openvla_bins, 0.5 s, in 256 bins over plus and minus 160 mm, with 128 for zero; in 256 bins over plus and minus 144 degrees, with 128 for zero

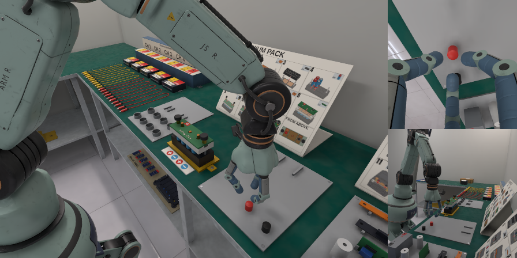R 133 145 525, 4 82 57, 98 9 -20, 28, tips 0 -22 147, 18 11 147, -19 11 147. Base. Camera 490, -5 -82 -57

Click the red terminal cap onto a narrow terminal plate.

131 140 131 127 117 120 49 128 128 128 128 128 128 128 128 128 128 128 128
